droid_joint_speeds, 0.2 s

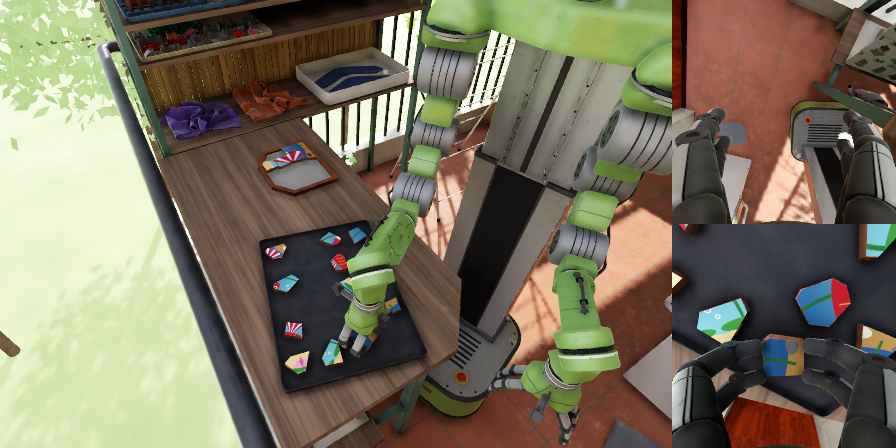R joints -18 -2 49 60 129 135 -36, 506 -59 34, 0 0 -100, -100 -7 0, 37, tips 18 -28 131, 18 26 130, -18 27 130, -18 -28 131. L joints 16 -32 62 79 56 -143 129, 396 291 39, 0 0 -100, 0 -100 0, 126, tips 18 74 147, 18 -74 147, -18 -74 147, -18 74 147. Torso joints 682. Base. Camera 875 202 872, -51 -48 -72, -68 73 -1

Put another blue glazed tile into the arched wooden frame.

[0.46, -0.36, 0.31, 0.13, -0.09, 0.14, -0.42, 0.82, 0.000, 0.008, -0.002, 0.000, -0.010, -0.003, 0.000, -0.010, -0.003, 0.000, 0.010, -0.004, 0.00, 0.03, -0.07, 0.03, -0.01, 0.01, 0.00, 0.00, 0.000, 0.000, 0.000, 0.000, 0.000, 0.000, 0.000, 0.000, 0.000, 0.000, 0.000, 0.000, 0.009, 0.000, 0.000, 0.00]
